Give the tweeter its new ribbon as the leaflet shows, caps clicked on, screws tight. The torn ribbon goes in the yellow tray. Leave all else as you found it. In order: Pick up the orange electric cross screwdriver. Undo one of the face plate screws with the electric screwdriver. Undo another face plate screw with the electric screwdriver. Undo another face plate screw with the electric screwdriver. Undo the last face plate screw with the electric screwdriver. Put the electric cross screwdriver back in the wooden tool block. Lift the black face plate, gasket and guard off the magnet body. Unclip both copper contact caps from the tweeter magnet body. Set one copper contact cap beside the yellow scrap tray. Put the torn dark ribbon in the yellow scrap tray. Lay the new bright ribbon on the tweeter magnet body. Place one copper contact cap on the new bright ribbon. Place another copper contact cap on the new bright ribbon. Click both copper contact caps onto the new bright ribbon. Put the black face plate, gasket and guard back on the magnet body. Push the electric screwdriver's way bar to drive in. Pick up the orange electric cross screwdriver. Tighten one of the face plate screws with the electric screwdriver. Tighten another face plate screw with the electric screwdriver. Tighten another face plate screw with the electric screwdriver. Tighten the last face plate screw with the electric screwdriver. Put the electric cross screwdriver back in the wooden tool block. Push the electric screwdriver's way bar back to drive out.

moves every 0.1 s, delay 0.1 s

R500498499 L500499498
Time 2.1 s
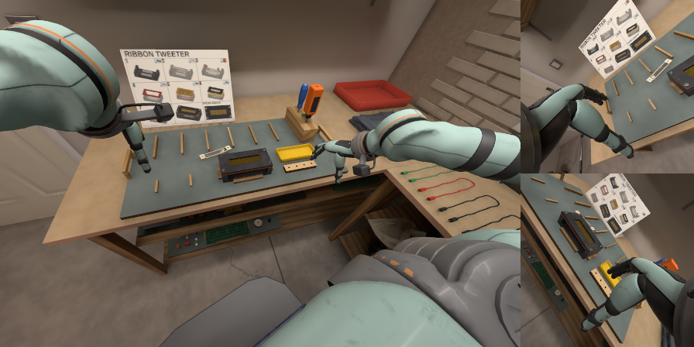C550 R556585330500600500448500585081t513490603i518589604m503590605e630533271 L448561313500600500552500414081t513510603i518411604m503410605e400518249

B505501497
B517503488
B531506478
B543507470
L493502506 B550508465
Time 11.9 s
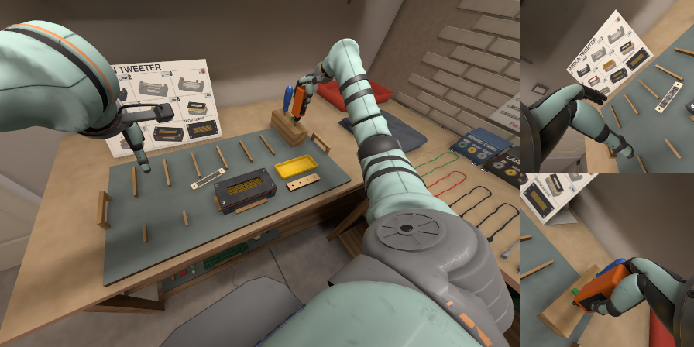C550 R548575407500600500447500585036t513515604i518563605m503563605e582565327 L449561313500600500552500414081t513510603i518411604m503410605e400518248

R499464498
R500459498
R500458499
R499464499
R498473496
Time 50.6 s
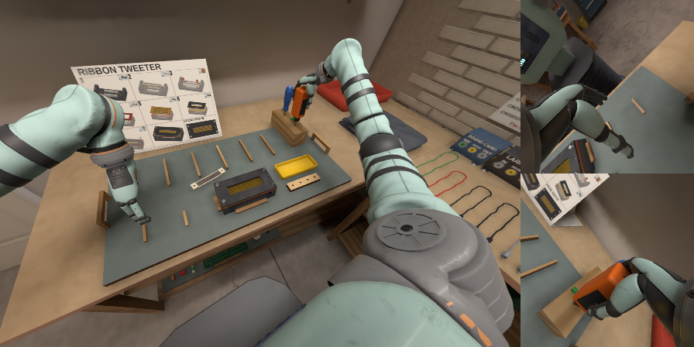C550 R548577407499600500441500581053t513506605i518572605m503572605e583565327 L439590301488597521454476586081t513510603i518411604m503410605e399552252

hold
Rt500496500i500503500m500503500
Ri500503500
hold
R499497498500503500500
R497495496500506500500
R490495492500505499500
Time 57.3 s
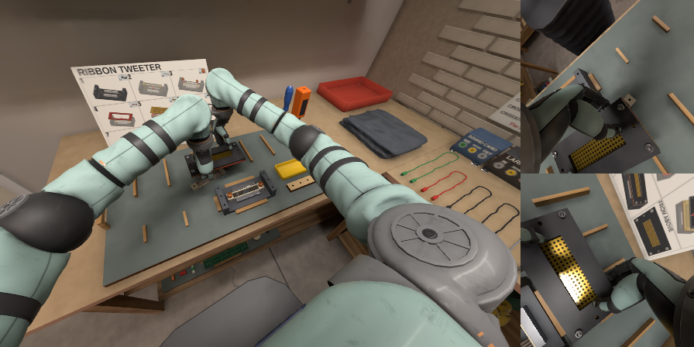C550 R478602367540580455446560558025t513521605i518559605m503558606e533564330 L461602341465581547451442565026t513480604i518441605m503442605e437557272

R482499512 L483498513501499501500
R492498505502499501500 L492497505
R498497500i501496499
Rt501501500 Li499505499
L500498497500500500500
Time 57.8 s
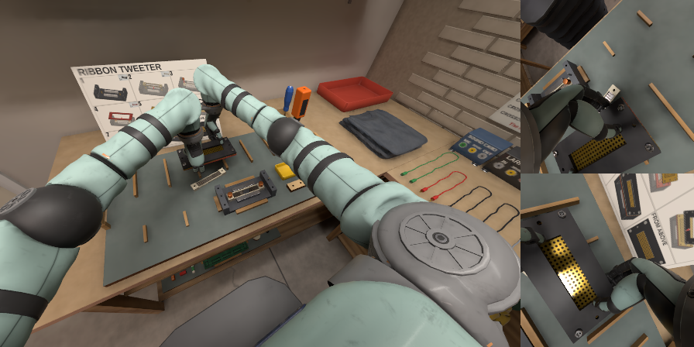C550 R474602371541580456445560558025t512521605i518559605m503558606e524559328 L457602345464581547451441564025t513480604i518442605m503442605e440556273

Ri500496499
R500498497
hold
Ri499496499
Lt500497500
hold
Lm501500500 B501502499
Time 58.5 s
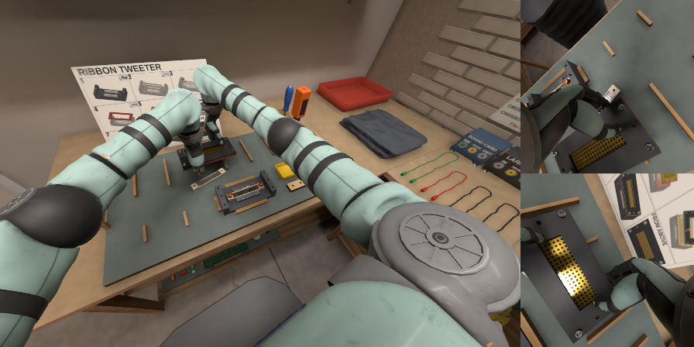C550 R473602371540581457445559559025t513520605i518558605m503558606e524559328 L456602345464581547451441564025t513480605i518442605m503442605e440556273

Rt500501499 Li499506498m501500500 B502503498
Lm500500501 B503504498
Lm499500500 B503505498
Ri500495500 Li500505499 B503506497
Rt500501500 Lt500496499 B504507496
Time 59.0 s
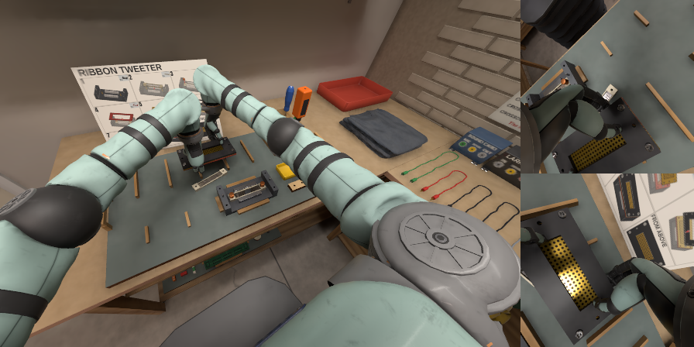C550 R473602371541580457445559559025t513520604i518558605m503558606e524559328 L456603345464581547451441564025t513480605i517442605m503442606e440556273

B504508496
B504508496
B505508495
Ri500496499 B506509495
B505509496
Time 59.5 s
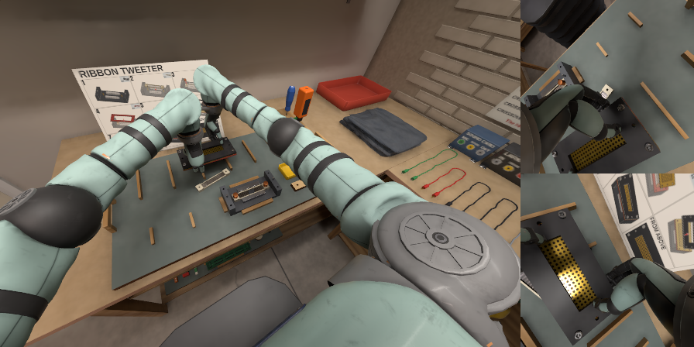C550 R473602371540581457445559559026t512520604i518558606m503558606e524559328 L456602345464581547451441564025t513479604i518442605m503442605e440556273

Rt500502501 B505509496
Lt500497500 B505509495
Ri500496498 Li500505500 B505508495
Rt501502500 B504508496
B504507497
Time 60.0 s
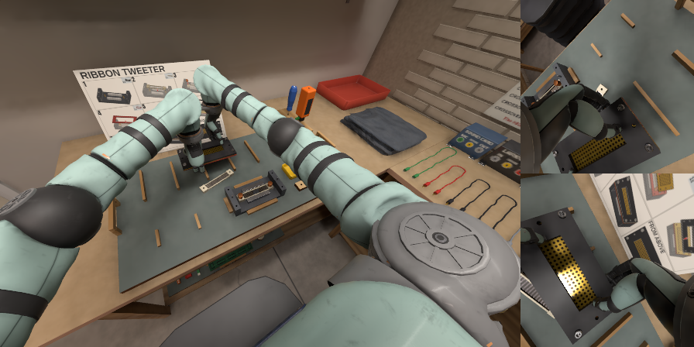C550 R474602371541581457445559559025t512520605i518558605m503558606e525559328 L457602345464581547451441564026t513480605i518441606m503442605e440556273

B504506497
Lm501500500 B503505497
Rt500501499 Li500506498 B502505497
Ri500496500 B502504498
hold
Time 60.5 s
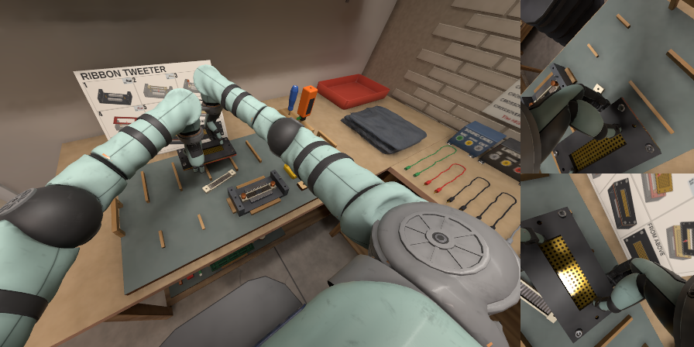C550 R474602371541580457445559559025t513521605i518558605m503558606e524559328 L457602345464581547451441564026t513480605i518442605m504441605e440556273

hold
Ri500496499
hold
Lm499500500
hold
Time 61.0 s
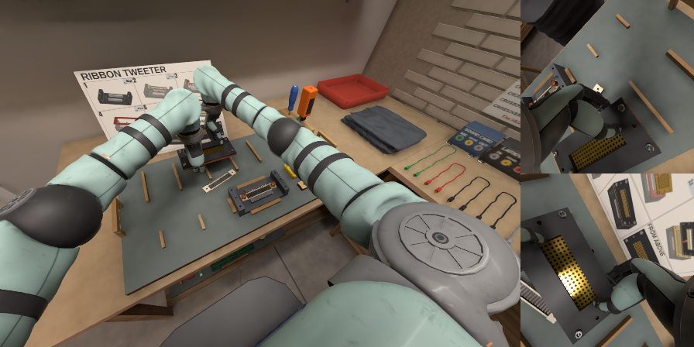C550 R473602371540581457445559559025t513520604i518558605m503558606e524559328 L456602345464581547451441564025t513480605i518442605m504441605e440556273

Li499505499
hold
hold
R502511497 L501511497t500496499
R503523496 L501523497
R503523497500501500500 L501524498500501500500
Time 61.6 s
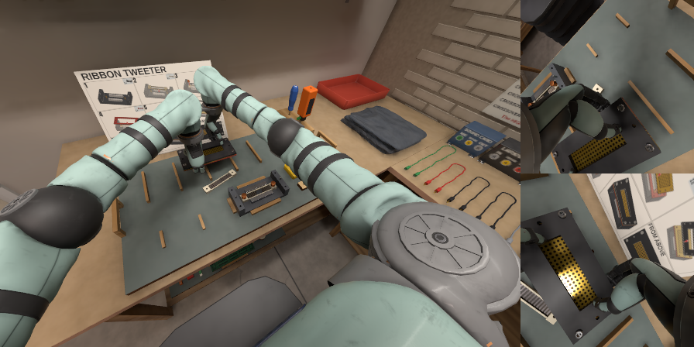C550 R474605371540581457445559559025t513520604i518558605m503558606e524561328 L457605345464581547451441564025t513480605i518442605m503441605e440557273

R502518498 L501518498t500497499i499505498
R501512497 L501512497e505502499
R501506496t501499500i500498499m500503499 L500507496t500500499i500502499m500498500e503498501
R501502496t501498500 L499502497i500502499e503497501
R501499496t501497500i500499500 L499499498t500502500i500500499m500497500e505496502
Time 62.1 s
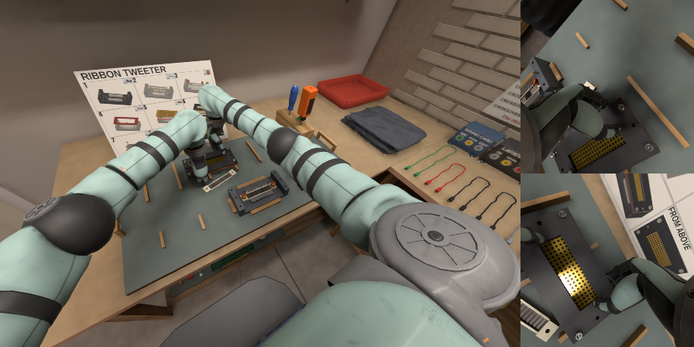C550 R474615371540580456446560559027t513520604i518559605m503559605e525565327 L457615345464580547452441565026t512480604i517441605m503440605e442560272

R502498496t500495500i500502500m500503500 L499498499t500503501i500498500m500497500e506496501
Ri500503500 Lt500504501i500497501m500497500e504496501
R499497499t500496500i500504500m500503500 L500497496t500505501i500496501m500497500
R497497501t500498500i500504500m500503500 L502497493
R494496504 L504497491
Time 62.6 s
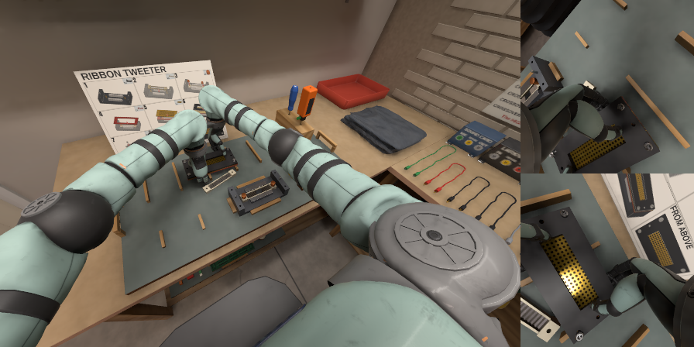C550 R474615371540580456445559559036t513514604i518563605m503563605e523565327 L457615345464581547452441565035t512485605i517437605m503436605e441559273

R493494505i500501500 L506495490i500499500
R494484504 L504485491
R497474502501501500500t500503500i500498500m500498500 L503475492t500495500i500503500m500503500
R506473498502501501500t500505500i500496500m500496500 L505473489498500498500t500493500i500505500m500505500
R515476494503501502500t500505500i500496500 L509477484496500497500m500505500
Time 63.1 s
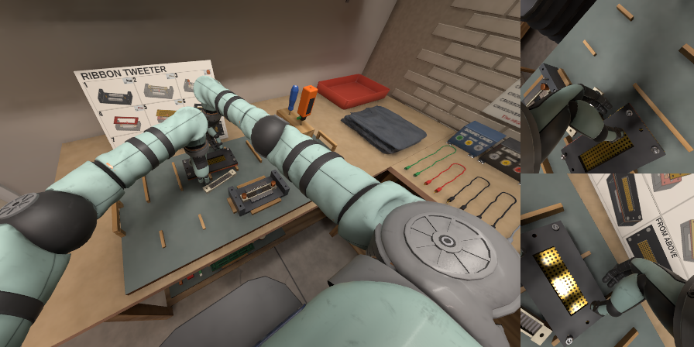C550 R471609374540580456446559559037t513514604i518564605m503564605e515555324 L459609342464581547452441565036t512485605i517437605m503436605e436557272

R527483491505501504500t500504500i500496500m500496500 L515483478494498495500t501494499m500502500
R539490487506501506500t500499500i500501500m500501500 L521489469490497492500t502483495i500511497m501506498
R547494483507501507500t501512497i500492498m500497499 L524493465488496491500t501495498i500503499m500502499
R549494482507500507500t500501500i500499500m500499500 L526494467487495490500t499504501i500499501m500501500
R548495480507500507500t501514496i500491498m500495499 L529496474487495489500t499509502
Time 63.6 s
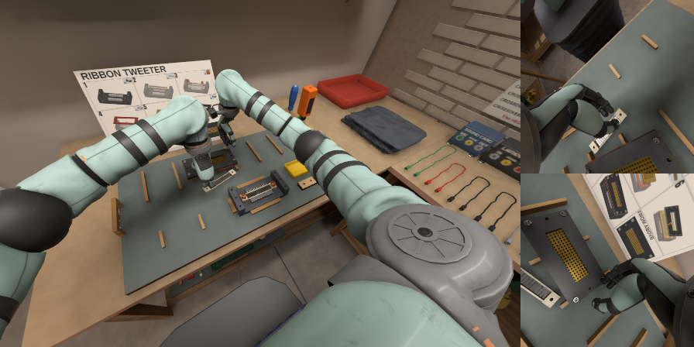C550 R489602369530589467441545567022t513524603i518557604m503560604e555572331 L470602326474591533442458570014t514471602i517446604m503443604e430555271

R546496477507501507500t499497501i500501501m500500501 L532497482488494489500
R542496473508501507500t500504500i500498500m500499500 L534498491488494489500
R537497467509501508500t499493502i500504501m500500501 L536499499488494489500
R532498461509502508500e551511472 L535501502489494489500e537498506
R527498455510502509500e546512467 L532502503491494490500e536494505
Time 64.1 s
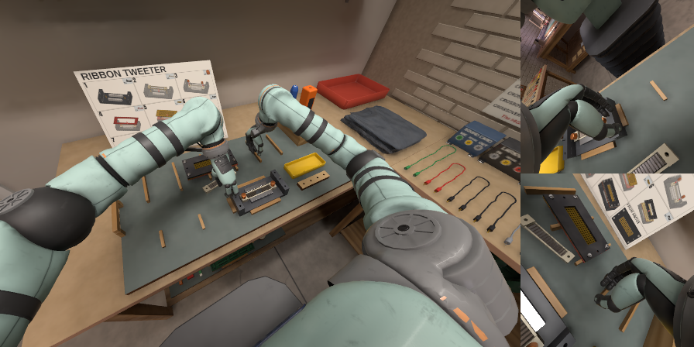C550 R511601356515597483437523574020t513525604i518556605m503558605e587578320 L489601321491599508429488569024t513479604i517443606m503442605e443556274

R522500454510501509500e542513465 L523505502494495493500e531495503
R520502456509501508500e535514463 L512510501498497496500e520499501
R514506465506501505500 L504510500500499498500e511501500
R507511480503501503500
R502511492
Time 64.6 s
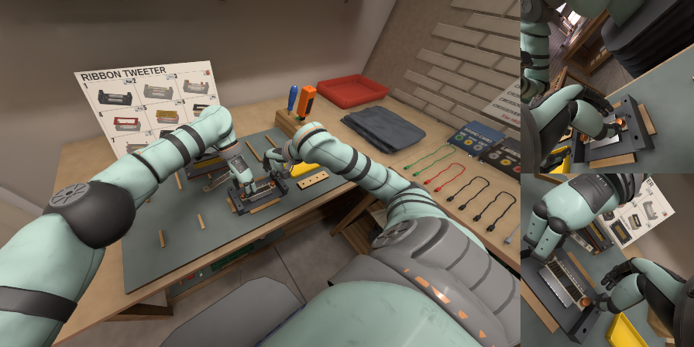C550 R521603336501600499437501578024t513521604i518557605m503557605e603586303 L498606322500600500424500565024t513479604i517443606m503442605e451555275

R501505497 L499499499
L499499498
hold
hold
R500505498 L500504498
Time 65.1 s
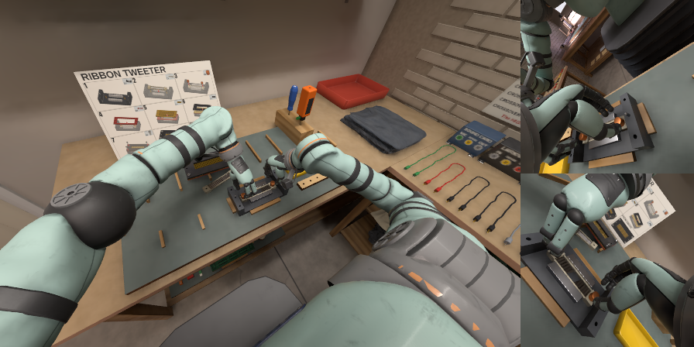C550 R522606335500600499437501578024t513521604i518557605m503557605e604587301 L498606322500600500424500565024t513479604i517443606m503442605e451555275

R501512498 L500510499
R501512499 L500511498
R500508498 L500508498
R500505498 L500505498
R500502498 L499502498
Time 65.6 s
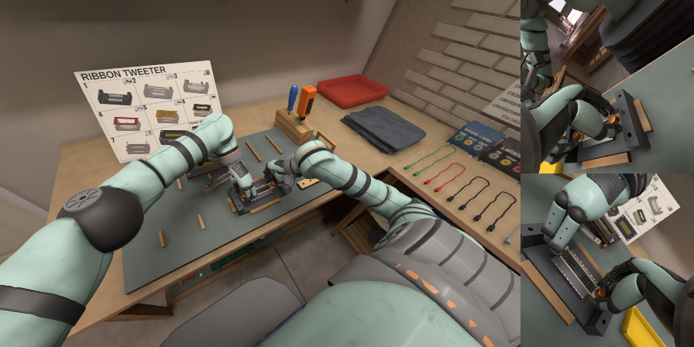C550 R522611335500600499437501578024t513521604i518557605m503557605e604591297 L498611322500600500424500565024t513479604i517443606m503442605e454558274

R499500499 L499500498
R499499499
hold
Rt500503500i500499500m500497500 Lt500498500i500504499m500502500
Rt500505500i500496500m500495500 Lt500496500i500506499m500505500
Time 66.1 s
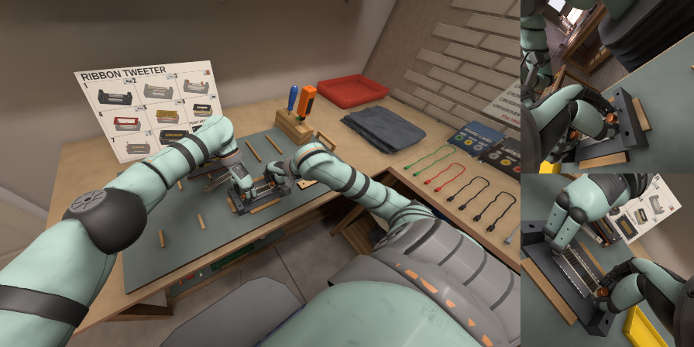C550 R522612335500600499437501578023t513522604i518557605m503557605e604591297 L498612322500600500424500565023t513478604i517443605m503443605e454558274

Rt500505500m500495500 Lt500496500i500505500
Rt500504500i500496500m500495500 Lt500496500i500504500m500505500
Rt500504500i500496500m500495500 Lt500497500i500504500m500505500
Rt500504500i500496500m500495500 Lt500497500i501500500m500505500
Rt500502500i500496500m500500499 Lt500497500i500499500m501500500
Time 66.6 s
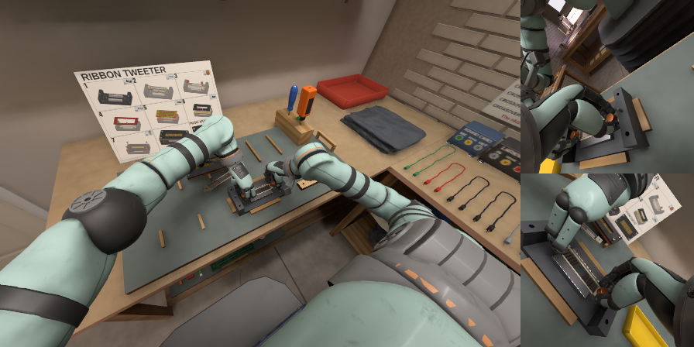C550 R522612335500600499437501578011t513528605i518551605m503550606e604591297 L498612323500600500424500565011t513473604i518448605m503450606e454558274

Rt500505498i500498499m500497498 Lt500496500m500499500
Rt501515495i499492497m501494497 Lt500496499i500504499m500503499
Rt502518493i499489496m501492497 Lt501487495i499512496m500508497
Lt502484493i499514495m500509496
Rm500492497 Li499512496
Lt501484494m501508497
Rt500516494
Rt500517493i500490496
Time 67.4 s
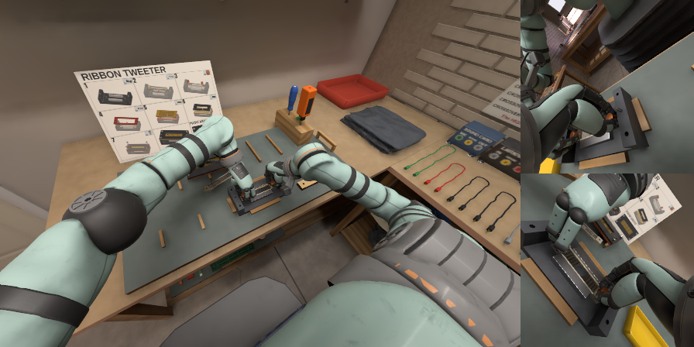C550 R522612335500600499437501578007t514530604i518549605m503550605e604591297 L498612322500600500424500565007t513470604i517451605m503451605e454558274

R500496499t501520491i499488495m501491496
R500495499t501522490i499487494m501490495
R500493499t501523489i499486494m501489495
R500491499501500500500 Lt501481492i499513495m500508496
R500491499t500521490i499489495m501488494 L499496498t502479491i499514494m500509496
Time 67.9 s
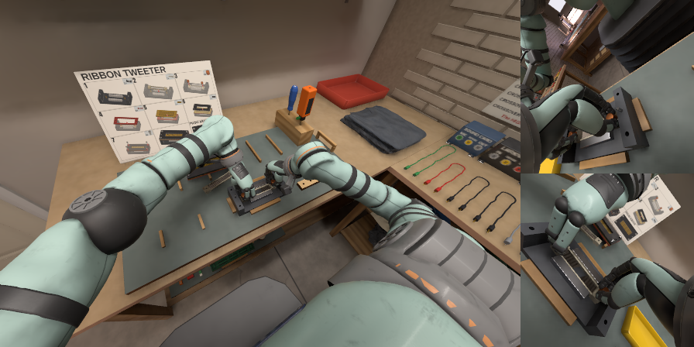C550 R522610335500600500437500578001t515534602i518543602m503552606e604590298 L498612322500600500424500565007t513470604i517451605m503451605e454558274

R500492499t498511496i499499500 L499495498t502477489i499516493m501510495
Rt498508497i499498499m501487494 L500493498
L500493498t501481492i500514494m501509496
Rt499510496 L499493498t501483493i501513495m501508496
L499492497t500485494i501511496m501507497
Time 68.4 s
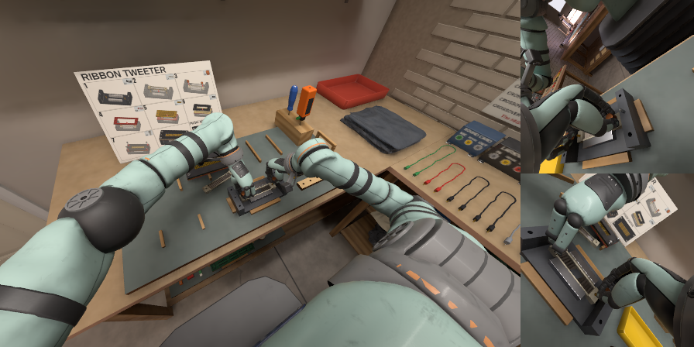C550 R522609335500600500437500578001t513534603i517542602m502552607e604589299 L498610323500600500424500565006t513470604i517451605m503451605e453557274

L500494497
hold
hold
R500497499t499507497m501490495
R499496499t500502499i500499500m501496499
R499495498t500499500i500501500m500501500
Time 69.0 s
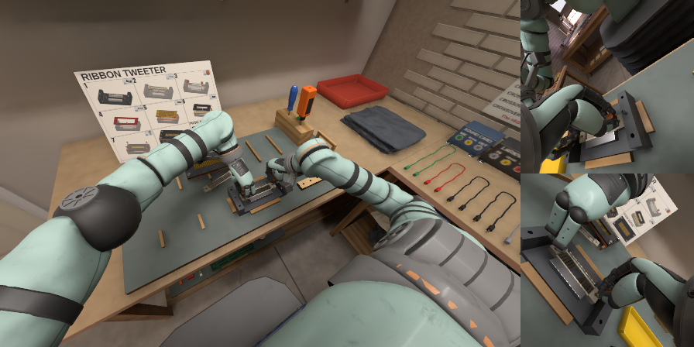C550 R522608335500600500437500578002t513533603i517542602m502552606e604588299 L498609322500600500424500565007t513470603i518451605m504451605e453556274

hold
R500496499t500499500i500502500m500501499
R500496499t501500500m500499499
R500496499t500497500i500505501m500502500
R500496499t500492501i500509502m501505499
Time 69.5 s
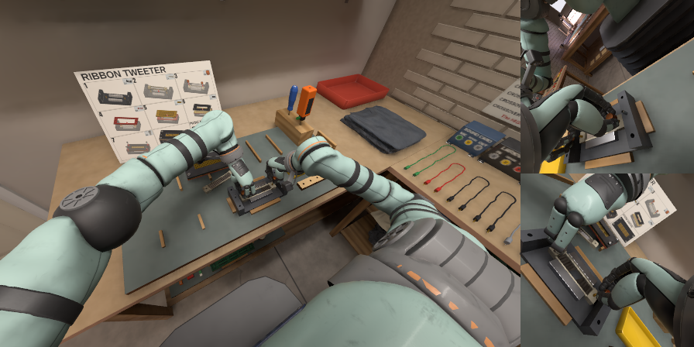C550 R522607335500600500437500578005t513532603i517544602m502554606e605587300 L498609322500600500424500565007t513470603i518451605m504451605e453556274

Rt499491501i500510502m501504499
Ri500508502
R499498498t500496501i500505502m501500500
Ri500503501e498503499
Ri500502500
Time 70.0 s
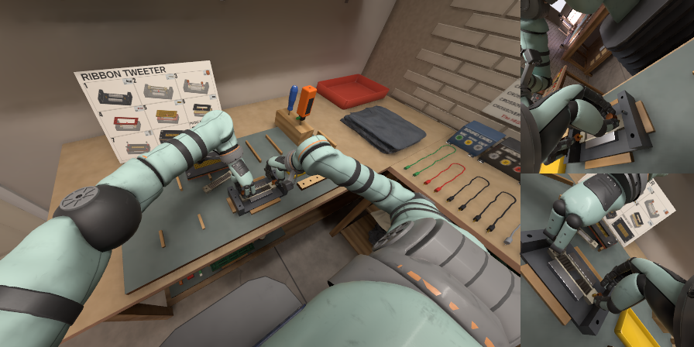C550 R522607335500600500437500578023t513522604i517556605m503558606e604588300 L498609322500600500424500565007t513470603i518451605m504451605e453556274

Rm500499500
hold
Rt500496500i500505501m500496498
Rt500487501i499515502m500486488
Rt500476500i497525500m501482474
Rt500473499i496525498m501484466
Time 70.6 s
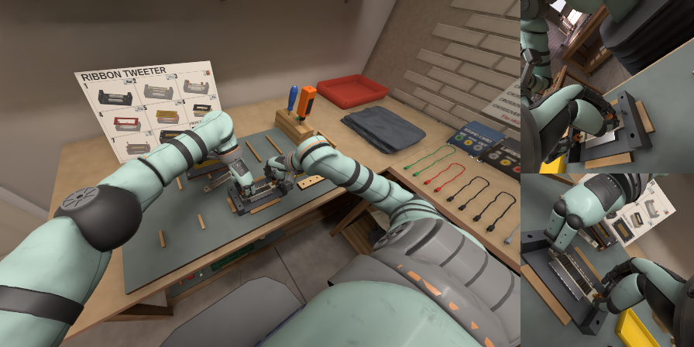C550 R522607335500600500437500578028t513517605i517563607m504552602e604588300 L498609322500600500424500565007t513470603i518451605m504451605e453556274

Rt500480498i496517497m501493471
Rm501497486
Rm500499495
Rm500500497
Rt500502501i500497501
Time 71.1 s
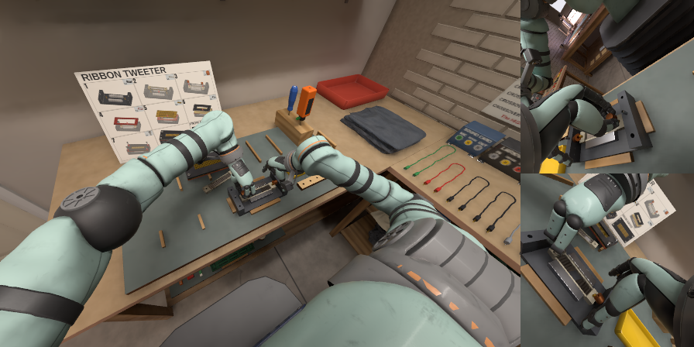C550 R522607335500600500437500578059t513490603i513588604m505536564e604588300 L498609322500600500424500565007t513470603i518451605m504451605e453556274

Rt500508501i500492501
Rt500513501i500488501
Ri500490500
Rt500509500
R500498499501501499500i500493499
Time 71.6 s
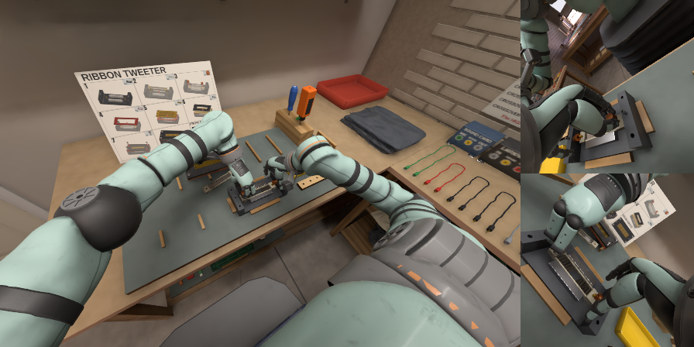C550 R522607335500600500437500578038t513504606i513574606m505536563e604588300 L498609322500600500424500565007t513470603i518451605m504451605e453556274

Rt500503498i500490499
Rt500508500i500489500
Rt500511500i500495500
R500499499t500501500i500499500
R500499499500501499500t500503499i500494499m500500499 Li499510496m500508496
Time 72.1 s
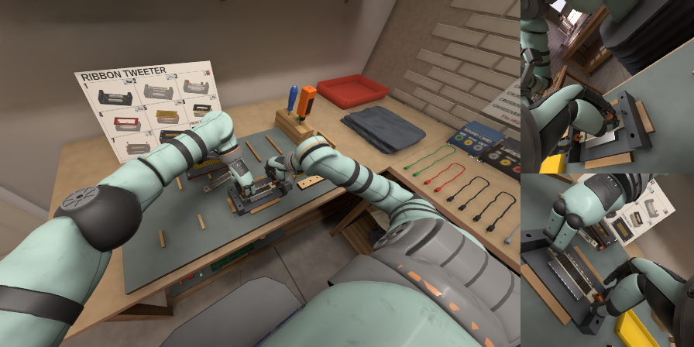C550 R522607335501600500438500578024t513513605i513563605m505536562e604588300 L498609322500600500424500565007t513470603i518451605m504451605e453556274

Rt500501500i500498500m500501500
Rt500504500
Rt500501500m500500501
R500499499501501500500t500505499i500495499m500500499
Rt500502500i500499500m500499500
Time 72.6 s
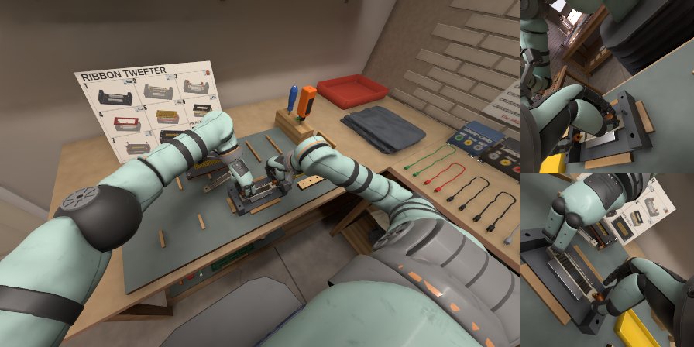C550 R522607336502600501439500579020t513515604i513560605m505537562e604588300 L498609322500600500424500565006t513470603i518451605m503451605e453556274

Rt500502500i500498500m501500500
R499498498500500499500i500502500m500500501
R499498499500501499500i500502500
hold
hold
